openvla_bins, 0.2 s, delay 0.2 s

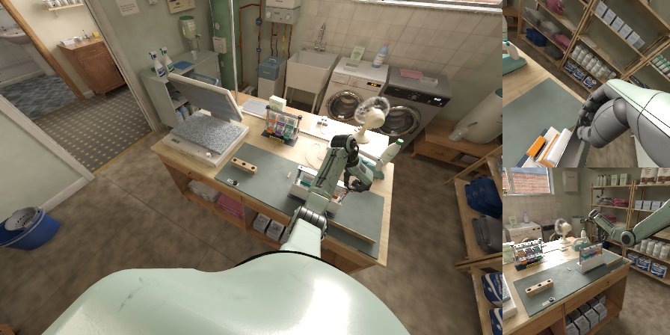R 471 84 825, 1 63 78, 89 34 -29, 19, tips 17 35 148, 31 72 150, 8 75 150, -13 52 68. Base. Camera 944, 0 -63 -78

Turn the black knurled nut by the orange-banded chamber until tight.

128 127 126 128 125 123 48 127 124 129 128 130 129 128 131 129 128 128 128 128 128 128
